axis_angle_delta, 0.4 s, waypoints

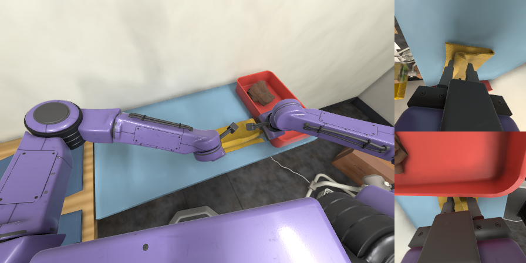R 420 -330 815, 32 -3 -95, -93 -20 -31, 32. L 384 -137 818, 37 -33 -87, 91 29 28, 32. Base. Head -10 58. Camera 118 -12 1380, 52 -9 -85, -17 -99 0

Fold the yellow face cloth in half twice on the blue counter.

right position: -0.8 -0.1 2.4; rotation: 0.32 0.92 0.24 0.2
left position: -0.8 -0.1 2.4; rotation: 0.63 0.45 0.63 0.3
base: 0.0 0.0 -0.1
